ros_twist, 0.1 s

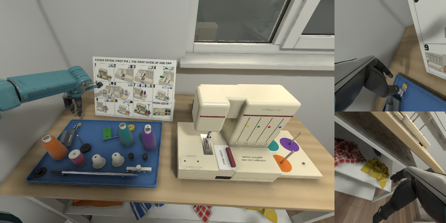R 341 -361 678, 0 0 -100, 100 0 0, 96, tips 15 -12 123, 21 106 124, 4 106 125. L 461 624 879, -22 2 -98, -9 -100 0, 14, tips 15 -26 124, 15 -68 126, 6 -44 74. Base. Head 22 42. Camera 160 31 1333, 69 28 -67, 38 -93 0

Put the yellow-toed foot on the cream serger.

right_twist: {linear: {x: 0.000, y: 0.000, z: 0.000}, angular: {x: 0.00, y: 0.00, z: 0.00}}
right_gripper: {position: 0.096}
right_thumb: {thumb_x: 0.000, thumb_y: 0.000, thumb_z: 0.000}
right_index: {index_x: 0.000, index_y: 0.000, index_z: 0.000}
right_middle: {middle_x: 0.000, middle_y: 0.000, middle_z: 0.000}
left_twist: {linear: {x: -0.073, y: -0.011, z: -0.073}, angular: {x: 0.02, y: 0.07, z: 0.63}}
left_gripper: {position: 0.015}
left_thumb: {thumb_x: 0.000, thumb_y: 0.000, thumb_z: 0.000}
left_index: {index_x: 0.000, index_y: 0.000, index_z: 0.000}
left_middle: {middle_x: 0.000, middle_y: 0.000, middle_z: 0.000}
cmd_vel: {linear: {x: 0.000, y: 0.000}, angular: {z: 0.00}}
head: {pan: 0.00, tilt: 0.00}
